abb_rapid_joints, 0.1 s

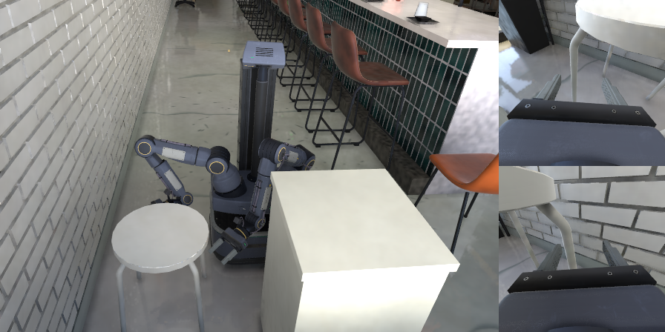R joints 99 60 19 134 -34 -104 -37, 217 -556 356, 52 -85 -9, -85 -52 10, 78. L joints -48 73 -17 102 -15 -52 0, 481 -225 368, 56 -75 -34, -82 -56 -10, 78. Torso joints 16. Camera 1589 -289 1504, -84 13 -53, 12 99 5
T_ROB_R: MoveAbsJ [99.0,60.0,19.4,134.1,-33.9,-103.8,-37.5], vmax, fine, tool0;
T_ROB_R: g_MoveTo 78.0;
T_ROB_L: MoveAbsJ [-48.2,73.5,-16.5,101.8,-14.8,-51.7,0.0], vmax, fine, tool0;
T_ROB_L: g_MoveTo 78.0;
Set_torso [15.6];

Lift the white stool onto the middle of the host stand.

T_ROB_R: MoveAbsJ [94.7,62.4,23.0,129.1,-28.5,-101.3,-38.8], vmax, fine, tool0;
T_ROB_L: MoveAbsJ [-45.9,78.3,-15.7,91.2,-17.1,-46.5,1.8], vmax, fine, tool0;
